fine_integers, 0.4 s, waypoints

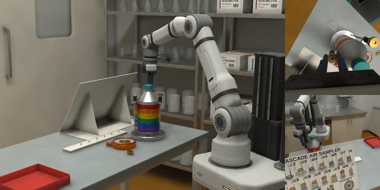R 57 -587 220, 0 0 -100, 43 90 0, 26. Base. Camera 1144 1181 621, -50 -84 -20, -86 51 0
5657,-58684,22041,6979,30581,8,2576,0,0,0

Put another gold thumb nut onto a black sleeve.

5732,-58732,21940,19028,24937,51,4076,-5,-3,-2
